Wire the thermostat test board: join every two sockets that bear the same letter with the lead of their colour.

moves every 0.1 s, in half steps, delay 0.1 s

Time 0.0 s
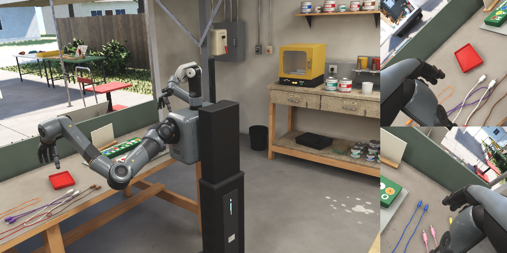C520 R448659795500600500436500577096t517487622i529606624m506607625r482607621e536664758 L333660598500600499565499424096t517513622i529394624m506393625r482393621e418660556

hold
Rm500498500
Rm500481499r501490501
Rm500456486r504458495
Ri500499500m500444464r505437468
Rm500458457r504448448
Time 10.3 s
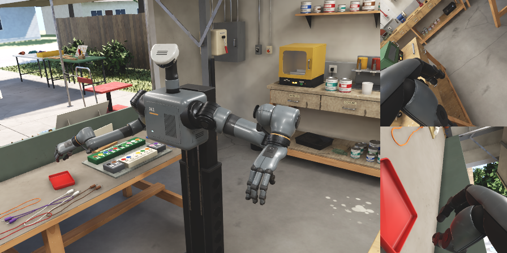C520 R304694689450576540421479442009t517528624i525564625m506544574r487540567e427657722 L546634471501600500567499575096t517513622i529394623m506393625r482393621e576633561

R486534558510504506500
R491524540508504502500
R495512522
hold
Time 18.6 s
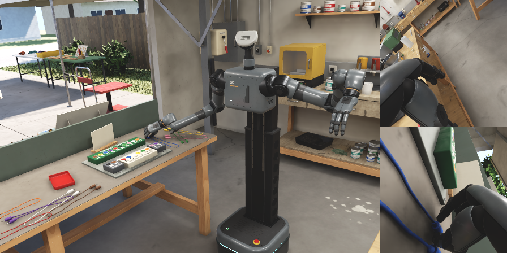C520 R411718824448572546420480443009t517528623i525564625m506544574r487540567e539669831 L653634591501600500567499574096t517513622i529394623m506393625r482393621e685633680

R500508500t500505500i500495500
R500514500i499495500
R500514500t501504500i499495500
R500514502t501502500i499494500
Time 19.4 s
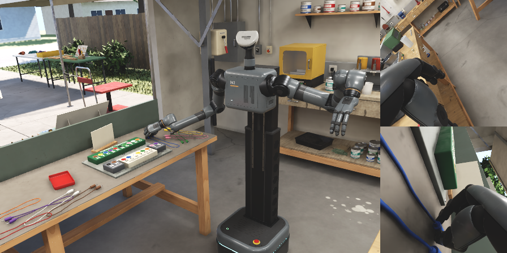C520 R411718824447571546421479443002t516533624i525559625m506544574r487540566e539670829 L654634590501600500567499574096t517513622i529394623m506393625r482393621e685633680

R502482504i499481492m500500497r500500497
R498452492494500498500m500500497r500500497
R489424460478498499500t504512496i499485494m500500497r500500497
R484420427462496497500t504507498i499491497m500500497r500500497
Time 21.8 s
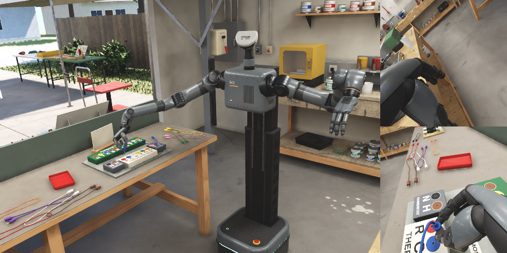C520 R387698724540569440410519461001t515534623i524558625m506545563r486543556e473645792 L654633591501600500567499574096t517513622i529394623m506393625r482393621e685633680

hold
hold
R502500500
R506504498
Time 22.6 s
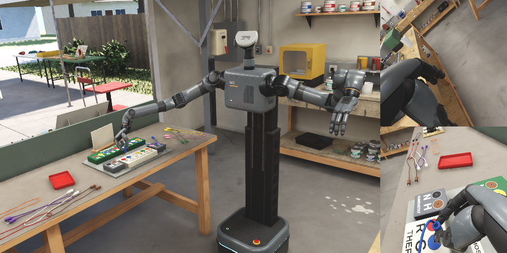C520 R388699723540570440410518461002t516533623i524558625m506545563r486543556e474646793 L653634591501600500567499574096t517513622i529394623m506393625r482393621e685633680

R508506496t502509498
R508506494
R508506494
R508506494
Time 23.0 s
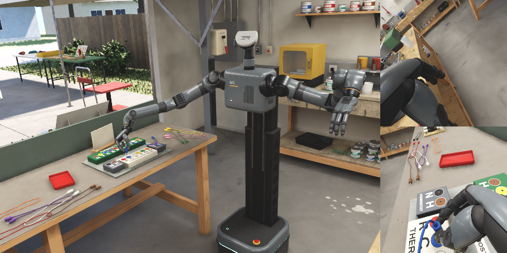C520 R390700722540569440410519461002t516533624i524558625m506545563r486543556e474648794 L653633591501600500567499574096t517513622i529394623m506393625r482393621e685633680

R508506494
R508506494498500498500
R506506496
R502508500500500500500
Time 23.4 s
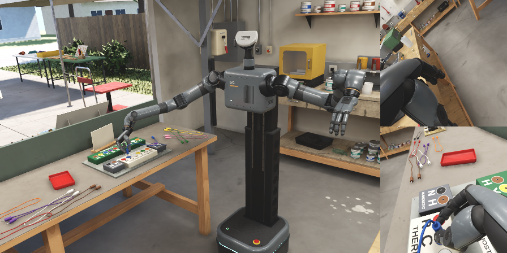C520 R392701721541568439410519461002t516533624i524558625m506545563r486543556e475649795 L653634591501600500567499574096t517513622i529394623m506393625r482393621e685633680

R500508500
R500506500
R500504500
R500506500
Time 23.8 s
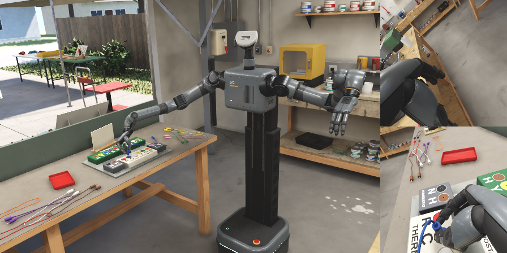C520 R392703721541568439410519461002t516533624i524558625m506545563r486543556e475649794 L653634591501600500567499574096t517513622i529394623m506393625r482393621e685633680

R500506500
R500506500
R500506500
R500508500
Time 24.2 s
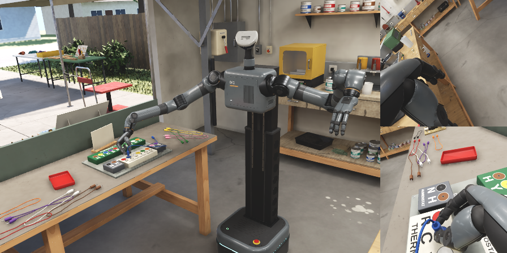C520 R392704721541568439410519461002t516533624i524558625m506545563r486543556e476650794 L654634591501600500567499574096t517513622i529394623m506393625r482393621e685633680

R500510500t501510497
R500500500t501513496i499490496
Ri499489496
Rt502513496
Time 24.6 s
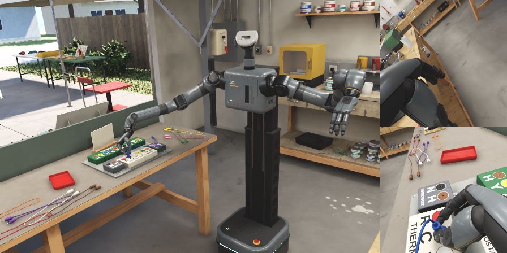C520 R392705721541568439410519461001t516533623i524558625m506545563r486543556e476650793 L654634591501600500567499574096t517513622i529394623m506393625r482393621e685633680

hold
hold
hold
Rt502509498i499491497
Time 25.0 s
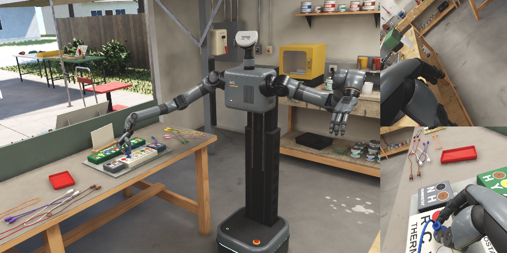C520 R392705721541568440410519461001t515534623i524558625m506545563r486543556e476650794 L654634591501600500567499574096t517513622i529394623m506393625r482393621e685633680

Rt503508498i500493497
R500502500
R500504498
R500506498
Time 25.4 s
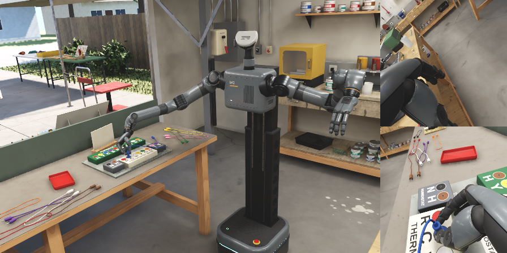C520 R392705721541568439410519461002t515534623i524558625m506545563r486543556e476650794 L653633591501600500567499574096t517513622i529394623m506393625r482393621e685633680

R500508500
R500508500t501510497i499491497
R500508498t501512496i499489496
R500508498t501514495i499487495
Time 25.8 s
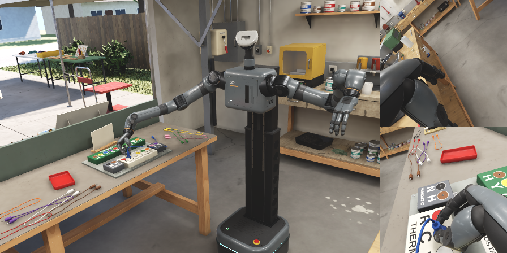C520 R392705721541568439410519461002t516533623i524558625m506545563r486543556e476650793 L654634591501600500567499574096t517513622i529394623m506393625r482393621e685633680

R500510500t502515495i499486495
Rt503517494i499484494
R500510498t503518494i499484493
hold
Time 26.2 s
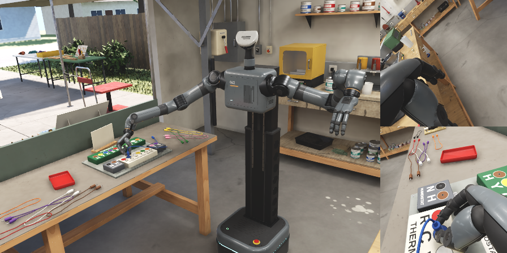C520 R392706721541568439410519461001t515534623i524557625m506545563r486543556e476650792 L654634591501600500567499574096t517513622i529394623m506393625r482393621e685633680

hold
hold
R498502500
hold
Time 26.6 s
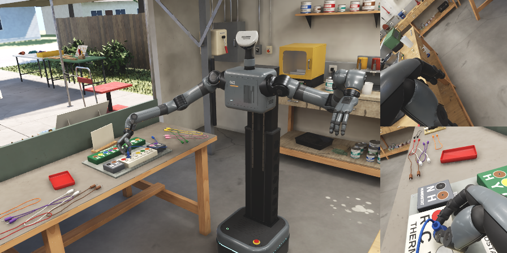C520 R392706721541568439410519461001t515534623i524557624m506545563r486543556e475650792 L654634591501600500567499574096t517513622i529394623m506393625r482393621e685633680

hold
hold
hold
R498500500
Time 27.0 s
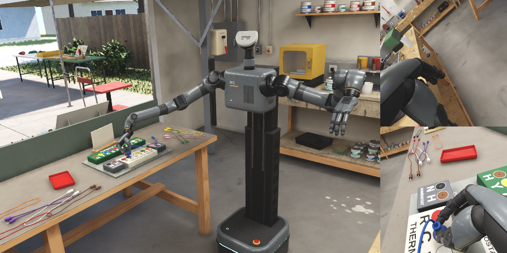C520 R392705721541568439410519461001t515534623i524557624m506545563r486543556e475650792 L654634591501600500567499574096t517513622i529394623m506393625r482393621e685633680

hold
hold
hold
R500502498t502513496i499489496
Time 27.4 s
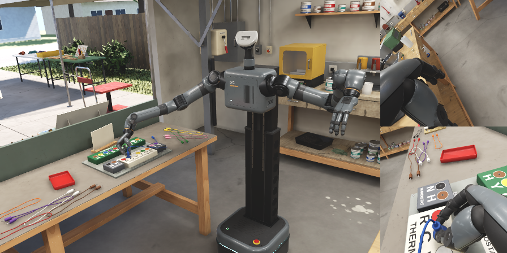C520 R392705721541568440410519461001t515534623i524557624m506545563r486543556e475650792 L654634591501600500567499574096t517513622i529394623m506393625r482393621e685633680

R500506498t501504499i500497499
R502510498t500499500i500501500
Rt500499500i500501500
Rt500498500i500502500
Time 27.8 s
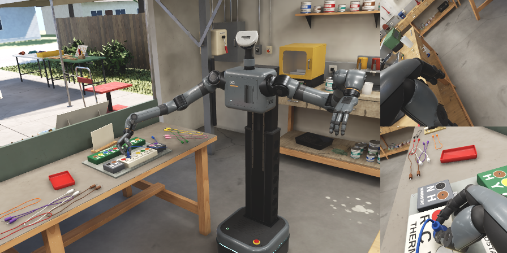C520 R392706721541568439410519461003t515533623i525558625m506545563r486543556e476650792 L654633591501600500567499574096t517513622i529394623m506393625r482393621e685633680

Rt500498500i500502500
Rt500498500i500502500
Rt500498500
Rt500499500
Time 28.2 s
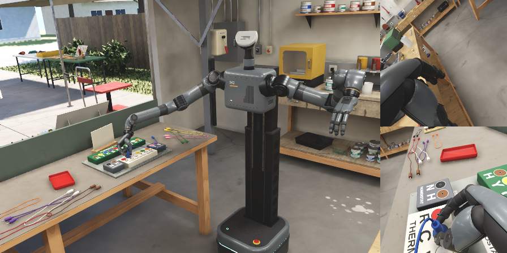C520 R392707720541568439410519461006t514530623i525560625m506545563r486543556e476650792 L653634591501600500567499574096t517513622i529394623m506393625r482393621e685633680

Rt501500500i500501500m500499505r500499504
R500498500t502500500i500502500m500500506r500497506
R500490500m500500506r500498508
R502482500m500500506
R504480498m500499505r500500504
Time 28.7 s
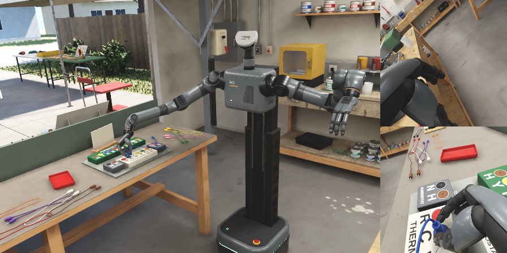C520 R392706720541568439410519461007t516530623i525562625m506545569r487540562e476650793 L653634591501600500567499574096t517513622i529394623m506393625r482393621e685633680

R504480498m500499504
R502480498t501500500
R500482498r500500501
hold
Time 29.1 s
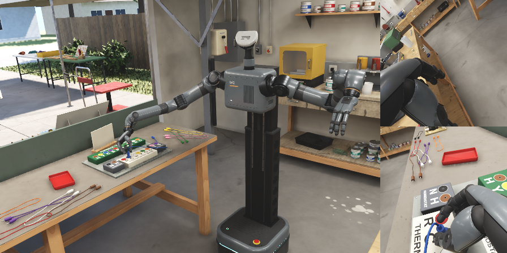C520 R393702720541568439410519461007t516530623i525563625m506544574r487540566e476650796 L654634591501600500567499574096t517513622i529394623m506393625r482393621e685633680

R500496500
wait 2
Rt500502500i500498500
R500502500t500504500i500496500
hold
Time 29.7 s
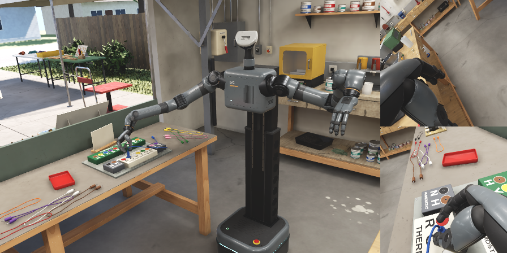C520 R393700720541568439410519461007t517530623i525562625m506544574r487540567e476649796 L653634591501600500567499574096t517513622i529394623m506393625r482393621e685633680

R500502500t500504500i500496500
R500502500t500504500i500496500
R500502500i500496500
R500502500t500504500i500495500
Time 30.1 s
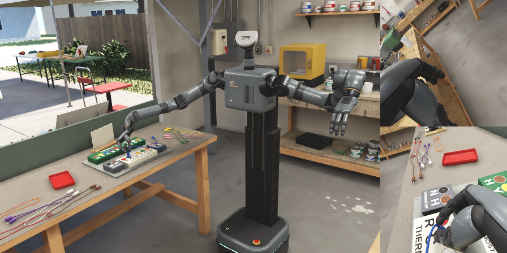C520 R393701720541568439410519461000t517534623i524558625m506544574r487540567e476649796 L653634591501600500567499574096t517513622i529394623m506393625r482393621e685633680

R500506500t500498500i500495500
R500512500t500502499i500498499
R500516500t500507498i499495497m500500499r500500499
R500518502500500500500t500513496i499492496m500500497r500500497
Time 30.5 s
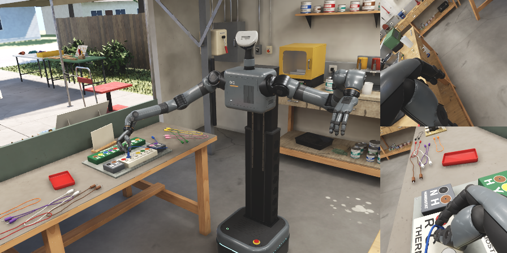C520 R393701720541568439410519461000t517534624i524553625m506544574r487540567e476650795 L654634591501600500567499574096t517513622i529394623m506393625r482393621e685633680

R500520502t500515495i499490495
R500524502t500513496m500500497r500500497
R498526500i499489495m500500497r500500497
R498524500m500500497r500500497
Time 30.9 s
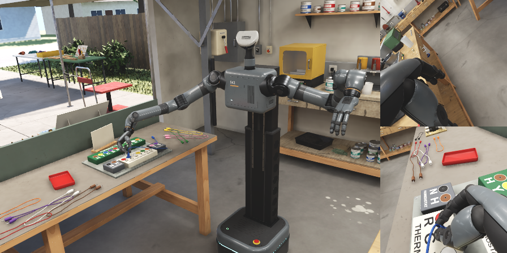C520 R393703720540568439410518461000t517536623i524553624m506544571r487540564e476650794 L654634591501600500567500574096t517513622i529394623m506393625r482393621e685633680

R500528502
R500532502m500500497r500500497
R500536500
R500540502
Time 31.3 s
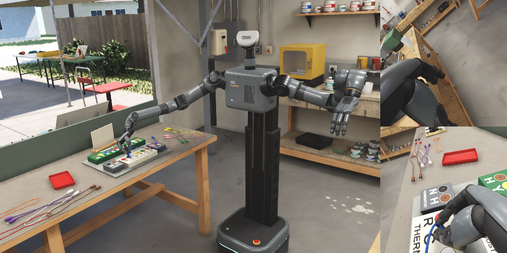C520 R393703720540568438410518461000t518536623i524553624m506544568r487540560e476650793 L655634591500600500567500574096t517513622i529394623m506393625r482393621e685633680

R500544502m500500497r500501498
R500548502
R492508498500500498500
Rt499513496i499490496m500501499r500501499
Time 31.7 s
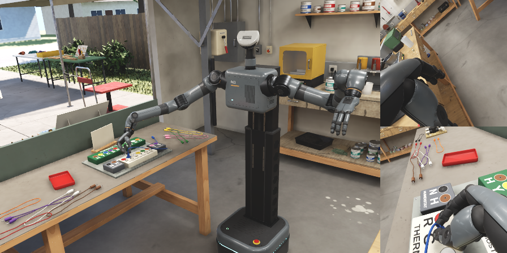C520 R393703720540567438410517461000t519535623i524553624m506544565r487541558e476650792 L655634591500600500567500574096t517513622i529394623m506393625r482393621e685633680

hold
hold
hold
hold
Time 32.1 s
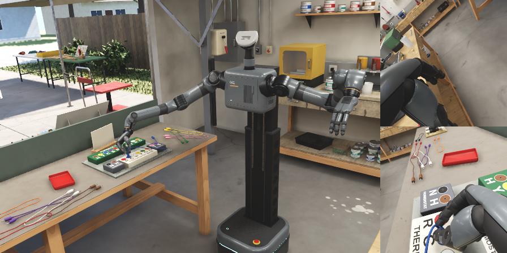C520 R392703720541567438410518460000t518534624i524552623m506545564r487542557e476650793 L654633591501600500567499574096t517513622i529394623m506393625r482393621e685633680

R496504498
R496504500
hold
hold
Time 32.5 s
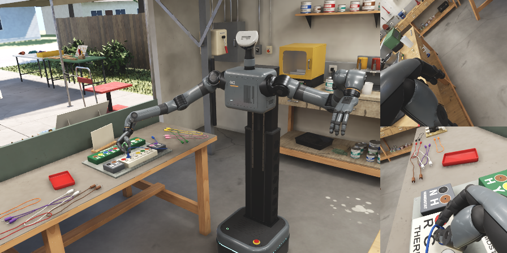C520 R392703720541567438410518460000t518534624i524552623m506545564r487542557e476650793 L654634591501600500567499574096t517513622i529394623m506393625r482393621e685633680

Rr500501500
Rt500512496i499494497m500500501r500500501
Rt500504498i500502499m500499505r500499505
Rt499497500i501510501m500501507r500497507
Rt499495500i501512502m500499509r500499505
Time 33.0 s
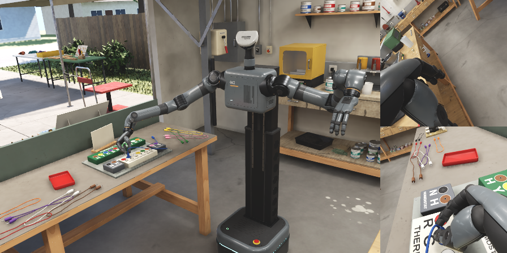C520 R392703720541567438410518460000t517533623i524553623m506544566r487541559e476650793 L654633591501600500567499574096t517513622i529394623m506393625r482393621e685633680

Rt499495500i501510502m500500507r500500506
Rt499496500r500500504
Rt499497500
Rt499498500
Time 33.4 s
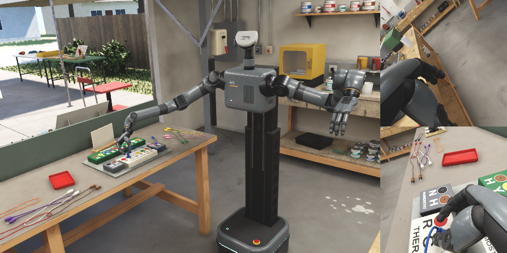C520 R392703719541567438410518461010t517528623i525564625m506544575r487540566e476650793 L654634591501600500567499574096t517513622i529394623m506393625r482393621e685633680

Rt499499500
Rt499501500
R494490508t500502500
R483472523
R483442541502502506500
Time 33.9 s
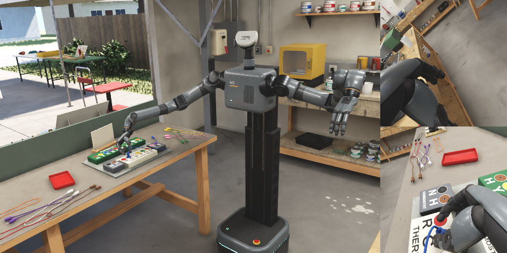C520 R391703720541567438410518461011t516527624i525565625m506544575r487540567e475650793 L653634591501600500567499574096t517513622i529394623m506393625r482393621e685633680

R490414554504506514500
R510424570507510526500
R531458583511516540500
R543488592514518549500
